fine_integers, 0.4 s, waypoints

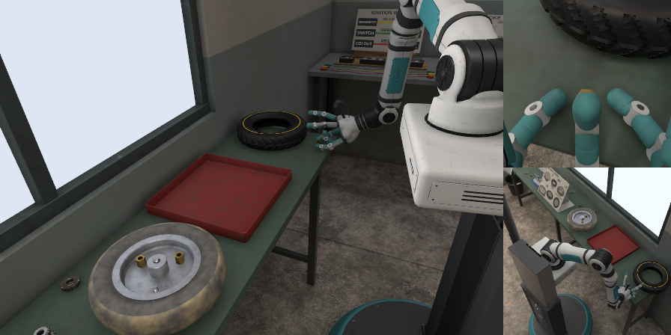R 390 -417 26, 88 7 -46, -33 -61 -72, 90, tips 0 -114 132, 102 -33 137, 16 22 147, 10 -14 106, -26 -8 147. Base. Camera 289 758 611, 26 -82 -51, -96 -26 -6
38993,-41666,2590,-21059,9810,-12311,9014,0,-11434,13237,10213,-3318,13694,1599,2200,14677,1039,-1430,10646,-2621,-834,14654,0,0,0

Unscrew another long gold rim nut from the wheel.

39132,-41584,7039,-22933,10631,-10151,5891,0,-7266,14631,6862,-2223,14610,1091,1525,14636,-1093,1532,14646,-2021,-692,14653,4,-2,0
